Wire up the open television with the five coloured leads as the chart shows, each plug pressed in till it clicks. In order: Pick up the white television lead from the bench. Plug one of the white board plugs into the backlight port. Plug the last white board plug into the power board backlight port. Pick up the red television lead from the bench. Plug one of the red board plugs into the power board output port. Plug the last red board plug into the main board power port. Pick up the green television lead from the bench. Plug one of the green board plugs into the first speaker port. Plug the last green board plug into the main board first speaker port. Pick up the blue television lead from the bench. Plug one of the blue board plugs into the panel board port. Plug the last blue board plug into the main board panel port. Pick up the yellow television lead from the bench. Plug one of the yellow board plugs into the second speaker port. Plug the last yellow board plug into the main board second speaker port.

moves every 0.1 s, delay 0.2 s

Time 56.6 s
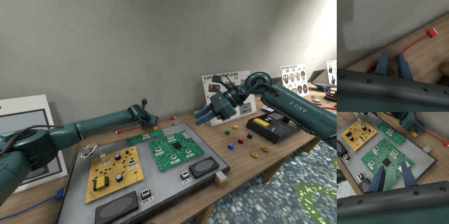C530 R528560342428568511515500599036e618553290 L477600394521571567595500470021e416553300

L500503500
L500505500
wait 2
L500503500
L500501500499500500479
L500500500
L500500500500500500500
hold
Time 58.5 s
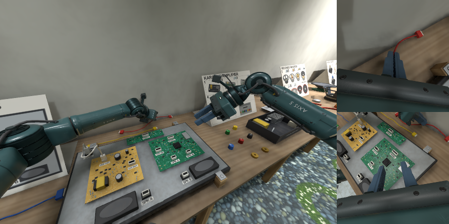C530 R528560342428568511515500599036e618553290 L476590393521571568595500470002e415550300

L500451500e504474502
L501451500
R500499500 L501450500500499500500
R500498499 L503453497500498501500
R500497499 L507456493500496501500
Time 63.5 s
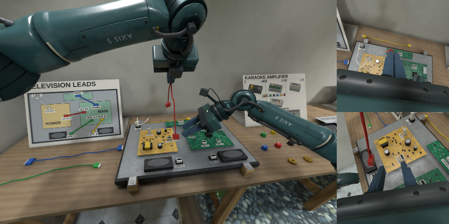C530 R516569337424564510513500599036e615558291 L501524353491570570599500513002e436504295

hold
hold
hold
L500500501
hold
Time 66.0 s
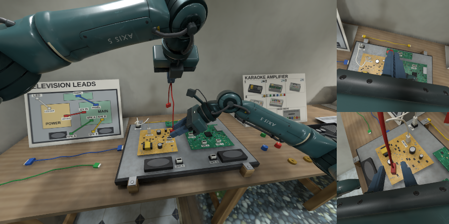C530 R504569336425565512518502598036e609559298 L502524353491571570599500513002e437504295

hold
hold
hold
R500500500500500500464
hold
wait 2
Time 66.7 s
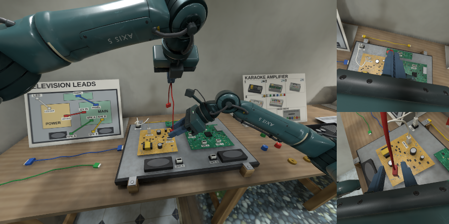C530 R504569336425564512518502598036e608559299 L502524353491570570599500513002e437504295

hold
hold
hold
hold
R499503501500497501500 L498505501
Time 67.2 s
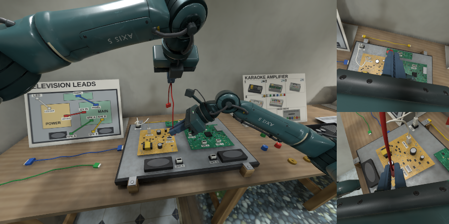C530 R504569336425564512518502598009e608559299 L502524353491571570599500513002e437504295

R498508502501492501500 L496515503
R497512504501488501500 L495522505
R496514504501487501500 L495523505
R496514503501487501500 L496518503
R497513503501487501500 L498508501
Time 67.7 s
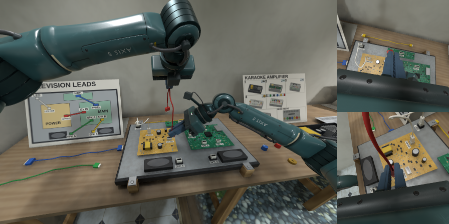C530 R503573337423563503504501600009e607562299 L500531354491570570599500513002e434507296

R498510502500490501500 L499502500499499500500
R499505501500495501500
L501499499500500500500
hold
L500500500
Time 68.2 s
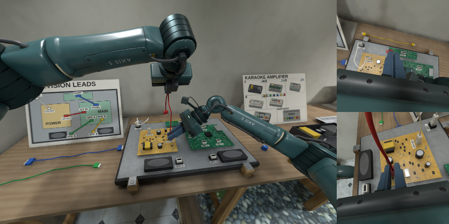C530 R501578338422562490487500599009e602566302 L499535355490571570599500514002e433509297

hold
R499500505 L499501504
R498502519500500499500 L498502513
R497504524 L497504519
R498504514 L497505516
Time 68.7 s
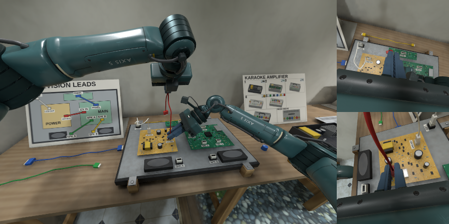C530 R501578340422562490487500599009e601566302 L499535356490571570599500514002e433509297

R500503504 L498504509
R500503500 L500503503
R499504499 L500504501
R499504499 L500504500
R499504500 L500504500
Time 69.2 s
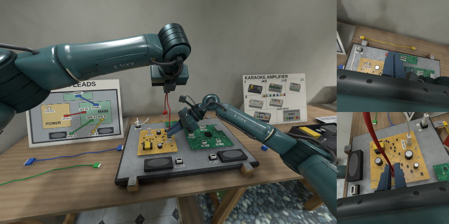C530 R500580345422562490487500599009e597566305 L498537362490571570599500514002e434511298

R499503500 L500504500
R499504499 L500503500
R499505498 L500502500
R500506498
R502506499
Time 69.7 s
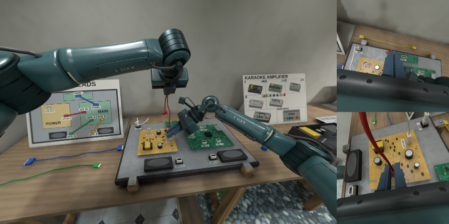C530 R500581346422562490487500599009e597567304 L498539362490571570599500514002e434512299

R503506499
R504506499
R504506499
R502507499
R500508499
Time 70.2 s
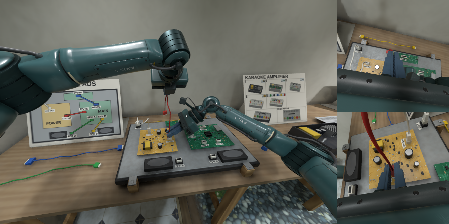C530 R501581346421561490487499599009e598568304 L498540362490571570599500514002e434512299

R498509499
R497510498
R497511498
R498512498
R500512499
R501511499
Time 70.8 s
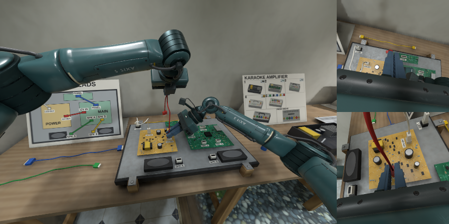C530 R500582346422561491487499599009e598568304 L498539362490571570599500514002e433512299

R500511499
R499512498
hold
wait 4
L499501502
hold
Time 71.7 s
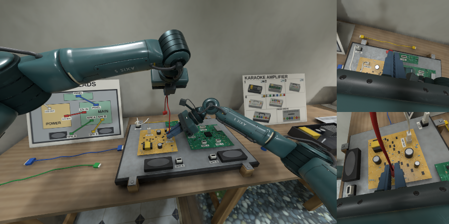C530 R500582346421561491487499599009e598568304 L498539362490571570599500514002e433512299

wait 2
R500512499
R501513500 L500500501
R500514499
R499514499
hold
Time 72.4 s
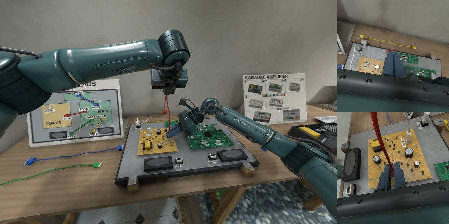C530 R500582346421561491487499599009e598569304 L498539363490571570599500514002e433513299

hold
R500515499
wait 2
R500509500
R501503500
R502501500
R503499500
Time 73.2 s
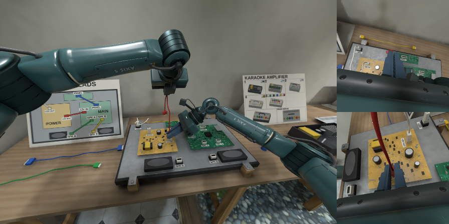C530 R500582346421561490487499599009e598568304 L498539362490571570599500514002e433513299

R504498500
hold
R504497500
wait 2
R502499500
R500501500500500499512
hold
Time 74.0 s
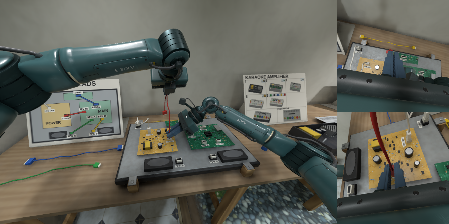C530 R501582345422562490487500599009e598568304 L498539362490571570599500514002e434512298

R500501499
hold
R500500500
R504498501
R510494502
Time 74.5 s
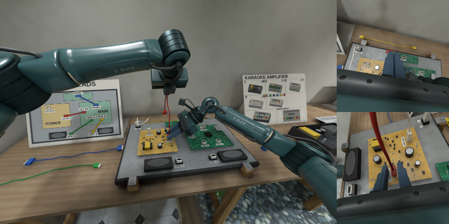C530 R500583345423562490487500599021e598568304 L498539362490571570599500514002e433512299

R517490502 L501500499500502500500
R522487502500501500515 L502501498500505500500
R523487502500502500500e516489492 L504501496500508500500
R522488501500502500500 L506501494500512500500
R519491500500502500500 L507502492500516500500
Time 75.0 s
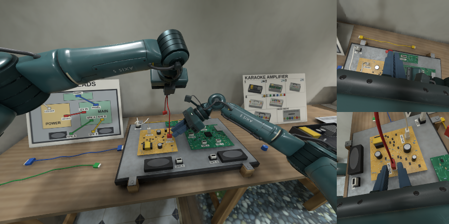C530 R507579346423563490488500599023e602566302 L498540362493571570599500510002e432513299

R515494499500503499500 L507502491500517500500
R514495499500504499500 L508502491500518500500
R514495499500503500500 L509502491500519499500
R514495499499503500500 L508502491500519499500
R513495498500503500500 L508502491500518500500
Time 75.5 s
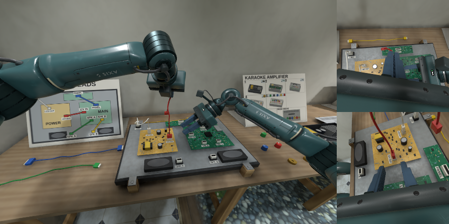C530 R517574346423563495493500600036e609562297 L502540358513571570598500481001e424516298

R513495498500503500500 L508502491500518500500
R514496499500504499500 L509502490500519500500
R514497499500504499500 L508501491500519500500
R514498499500503500500 L508501491500518500500
R514499499500503500500 L508502491500518500500
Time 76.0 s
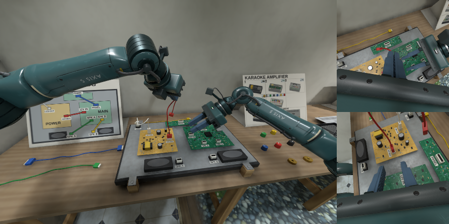C530 R525571345423564500500500600036e614560292 L507542353537571560585500447001e417522298

R513500499500503500500 L508502491500519500500
R513501499500503500500 L508502491500518499500
R514500499500503499500 L508502491500518499500
R514500498500503499500 L508501490500519500500
R514500498499504500500 L508501490500519500500
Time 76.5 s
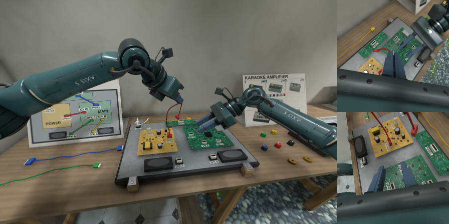C530 R532571345423564505506500600036e620558286 L511543348556571543561500421001e414528298

R512500499499503500500 L507502492500516500500
R510500500500502500500 L505502493500513500500
R508500500500502500500 L504501495500510500500
R505500499 L502500497500506500500
L501500499500503500500
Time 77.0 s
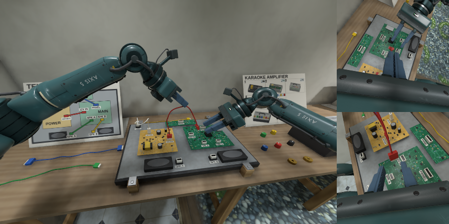C530 R539571344424564509512500599036e623556281 L515544343567571523533500406001e416533300

hold
hold
hold
hold
L500500499
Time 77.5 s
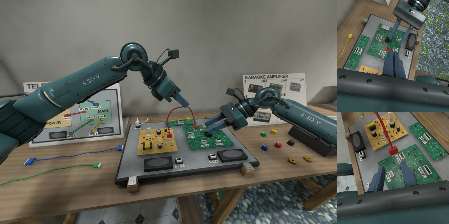C530 R541571344424564510513500599036e624555280 L516544342568571519527500404001e417534300

hold
hold
hold
hold
hold
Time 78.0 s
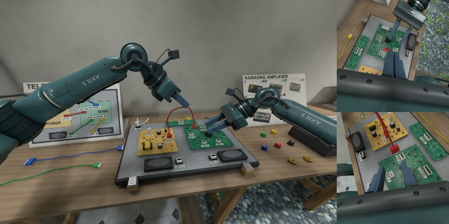C530 R541571344424565510513500599036e624555280 L516544342568571519527500404001e417534300

hold
hold
hold
hold
R497500501500508500500
